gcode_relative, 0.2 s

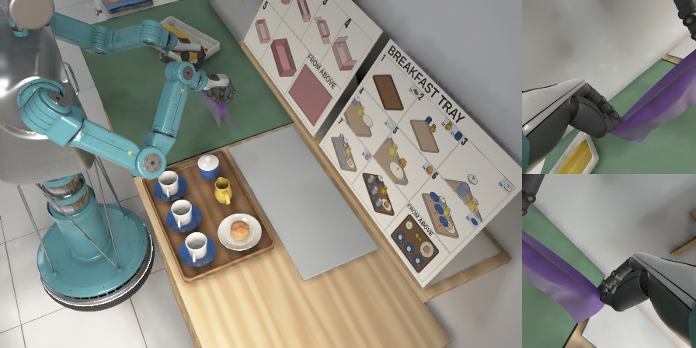R 573 -122 174, 14 1 -99, 99 9 14, 0, tips 13 38 123, 24 47 125, 4 57 124. L 556 75 171, 15 1 -99, -99 -8 -15, 0, tips 14 -37 123, 21 -48 125, 4 -52 123. Base. Camera 161 -1383 1392, 25 58 -77, 91 -41 -1

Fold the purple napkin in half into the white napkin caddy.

T1 G91 G1 X-2.3 Y-0.9 Z0.7 A0.0 B-0.2 C0.1 S0.0
T2 G91 G1 X-3.0 Y-0.1 Z0.3 A0.0 B0.0 C0.2 S0.0
